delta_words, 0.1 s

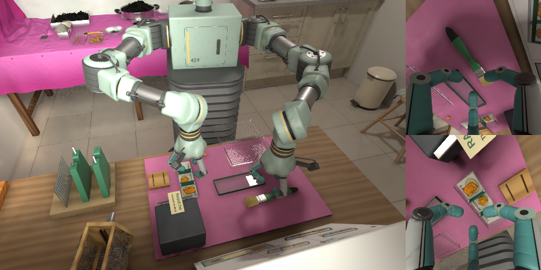R -32 608 505, 0 100 -1, -61 1 79, 39, tips 0 -28 133, 24 14 133, -24 13 133. L 212 608 451, 2 100 2, 21 2 -98, 42, tips 0 29 133, 24 -15 132, -25 -15 132. Base. Camera 688, 1 67 74, 100 -1 0

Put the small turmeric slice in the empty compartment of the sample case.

R right 18 up 11 away 57 cw 1 close 1t500501500i500500500m499499500 L right 0 close 1t500499500i500501499m500500500 B500500500
